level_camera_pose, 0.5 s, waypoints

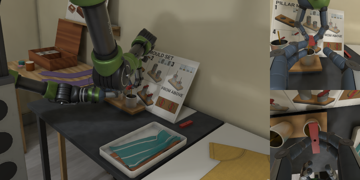R 10 454 1154, 1 100 -3, 69 -3 -72, 12, tips 0 -15 145, 12 14 147, -12 14 146. L -58 454 1087, 80 1 60, 60 -3 -80, 35, tips 0 27 145, 12 -25 147, -12 -25 147. Base. Camera 1394, 2 39 92, 100 -5 0
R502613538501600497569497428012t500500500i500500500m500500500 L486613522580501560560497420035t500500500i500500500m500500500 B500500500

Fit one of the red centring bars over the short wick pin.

R502616540501600497569497428000t500518493i500485494m500486494 Li500499500
